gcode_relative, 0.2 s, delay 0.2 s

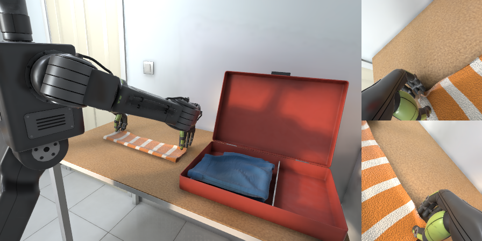R 606 -94 29, -24 -4 -97, 76 62 -21, 27, tips 15 26 124, 21 69 125, 4 67 125, -13 68 121, -28 69 109. L 533 322 28, -25 -4 -97, -95 -17 26, 33, tips 15 -25 124, 21 -72 125, 4 -74 125, -13 -68 121, -28 -70 109. Base. Camera -167 -682 501, 75 58 -33, 62 -78 4

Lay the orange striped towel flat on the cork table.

T1 G91 G1 X1.1 Y-0.1 Z2.8 A0.0 B0.0 C0.0 S28.3
T1 M100 (thumb) 0.0 -1.1 0.0
T1 M100 (index) 0.0 1.1 -0.5
T1 M100 (middle) 0.0 1.1 0.0
T1 M100 (ring) 0.0 1.9 0.0
T1 M100 (little) 0.1 2.2 0.1
T2 G91 G1 X2.2 Y0.5 Z2.7 A-0.2 B-0.4 C-0.5 S28.8
T2 M100 (thumb) 0.8 -4.6 -0.3
T2 M100 (index) 0.1 2.9 -0.4
T2 M100 (middle) 0.7 -1.3 0.0
T2 M100 (ring) 0.0 1.7 0.0
T2 M100 (little) 0.1 1.8 0.0
